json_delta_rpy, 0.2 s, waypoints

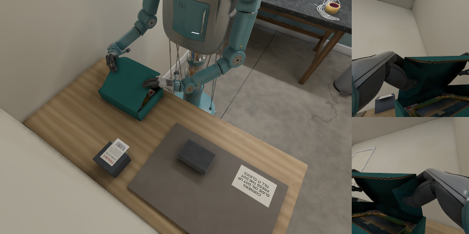R 467 -244 141, 53 79 -31, 50 0 87, 19, tips 15 29 124, 21 63 125, 4 63 126. L 467 -37 142, 53 -79 -31, -50 0 -87, 17, tips 15 -30 124, 22 -62 126, 4 -62 126. Base. Camera 942 468 922, -43 -30 -85, -55 84 -1

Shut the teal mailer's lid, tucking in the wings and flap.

{"right": {"position": {"x": 1.7, "y": 0.3, "z": 0.3}, "rotation": {"roll": 0.0, "pitch": 0.2, "yaw": 0.0}, "grip": 0.17, "thumb": {"thumb_x": 0.5, "thumb_y": 2.4, "thumb_z": -0.4}, "index": {"index_x": -0.1, "index_y": -0.1, "index_z": -0.3}, "middle": {"middle_x": 0.1, "middle_y": -2.3, "middle_z": -0.8}}, "left": {"position": {"x": 0.7, "y": -0.6, "z": 0.6}, "rotation": {"roll": 0.2, "pitch": 0.5, "yaw": 0.0}, "grip": 0.14, "thumb": {"thumb_x": 0.0, "thumb_y": -1.9, "thumb_z": -0.4}, "index": {"index_x": -0.8, "index_y": 2.1, "index_z": -0.5}, "middle": {"middle_x": 0.1, "middle_y": 2.8, "middle_z": -0.7}}, "base": {"forward": 0.0, "left": -0.1, "turn_left": 0.0}}
